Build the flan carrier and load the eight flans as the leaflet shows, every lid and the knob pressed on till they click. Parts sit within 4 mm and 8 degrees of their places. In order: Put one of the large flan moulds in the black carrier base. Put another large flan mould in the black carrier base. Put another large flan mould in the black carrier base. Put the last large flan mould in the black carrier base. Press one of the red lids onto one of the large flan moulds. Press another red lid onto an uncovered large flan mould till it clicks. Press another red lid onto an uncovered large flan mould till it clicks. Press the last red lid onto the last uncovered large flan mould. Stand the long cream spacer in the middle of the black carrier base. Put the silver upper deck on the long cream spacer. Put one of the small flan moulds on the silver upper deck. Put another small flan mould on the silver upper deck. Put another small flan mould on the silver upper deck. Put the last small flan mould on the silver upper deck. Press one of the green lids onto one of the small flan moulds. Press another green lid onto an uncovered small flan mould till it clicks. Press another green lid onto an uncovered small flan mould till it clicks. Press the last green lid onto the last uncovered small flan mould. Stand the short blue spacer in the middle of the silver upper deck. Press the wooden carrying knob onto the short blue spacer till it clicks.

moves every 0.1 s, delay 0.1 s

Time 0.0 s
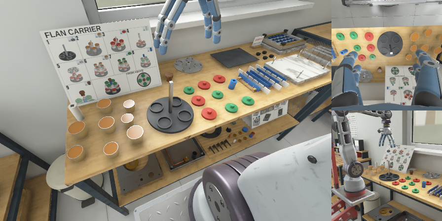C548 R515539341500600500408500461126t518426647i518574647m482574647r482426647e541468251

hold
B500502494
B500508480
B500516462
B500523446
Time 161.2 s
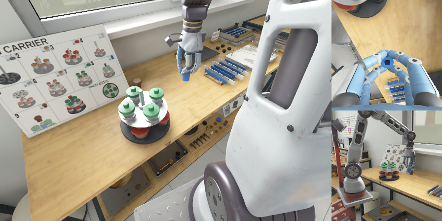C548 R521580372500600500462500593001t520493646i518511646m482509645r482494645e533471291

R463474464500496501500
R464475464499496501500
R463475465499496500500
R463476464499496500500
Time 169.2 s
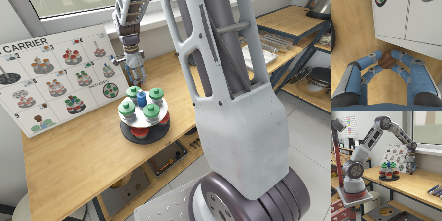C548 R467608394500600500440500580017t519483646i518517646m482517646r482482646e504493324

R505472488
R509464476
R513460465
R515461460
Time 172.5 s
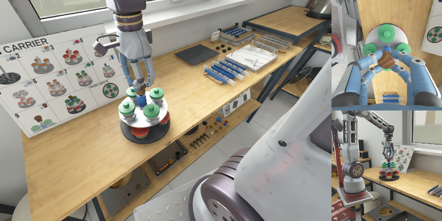C548 R481568337500600498439501579017t519483645i518517646m482517646r482483646e533468268

R501503500t499512496i501480492m501481492r501520492
R501506500t499519492i501471486m501472486r501530486
R500508500t499520491i501469485m501470485r501532484
R500508501i501469484m501470484r501532484
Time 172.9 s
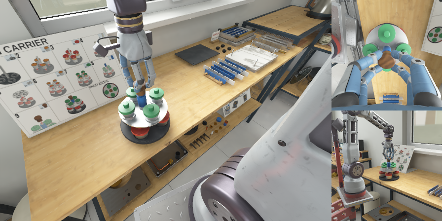C548 R481569337500600498439501579017t519484645i518517646m482517646r482483646e533468269

R500508501i501469484m501470484r501531484
R501510501
hold
R501509500
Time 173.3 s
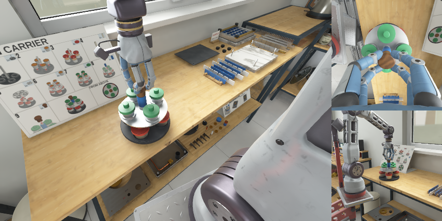C548 R481571337500600499439501579016t520484645i518516646m482516645r482483646e533468269

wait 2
R501505500t499510496i500483494m500484494r500517494
R501501500t500499500i500499500m500499500r500501500
R501498501i500501500m500501500r500499500
R501496501
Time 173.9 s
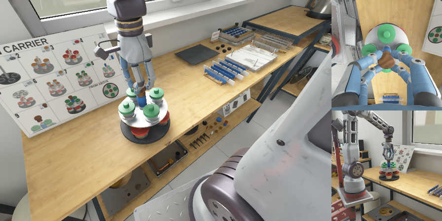C548 R481570337500600499439501579018t520483645i518517646m482517646r482483646e533468269

R501493501t500500499m500501500r500500499
R501491501i500500499r500500499
R500487500t500496500i500504499m500505500r500495500
R500482500t499490501i500510500m500509501r500491501
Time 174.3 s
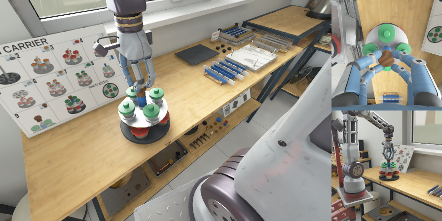C548 R482568337500600499439501579021t520482645i518519646m482518646r482482646e533468268

R500472499t499487502i500512501m500512501r500488501
R501463499t499487501i500513501m500513501r500487501
R503459496t499488500i500512500m500513500r500487500
R506461493t500488500i500512500m500513500r500488500
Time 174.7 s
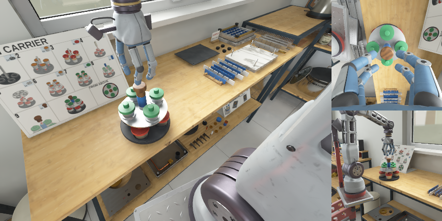C548 R482555336500600499439501579049t519467647i518532647m482531647r482468647e537467264

R507470491t500489500i500512500m500512500r500488500
R507480491m500509500r500491500
R504491494
R502497497
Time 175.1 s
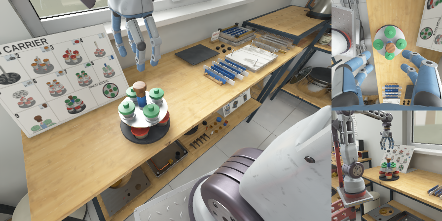C548 R484545333500600499439501579072t519456647i518544647m482544647r482456647e540467259

hold
hold
hold
hold
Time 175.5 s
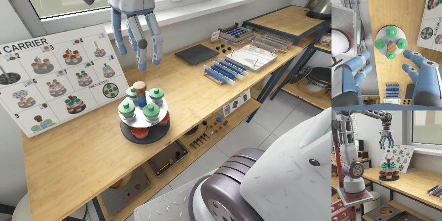C548 R485544333500600499439501579075t519455647i518545647m482546647r482454647e541468259

hold
hold
hold
hold
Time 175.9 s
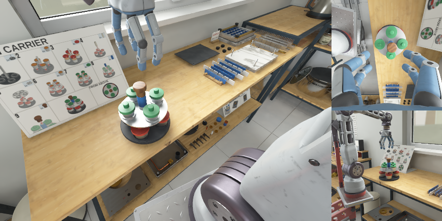C548 R484544333500600499439501579075t519455647i518545647m482546647r482454647e541468259

done
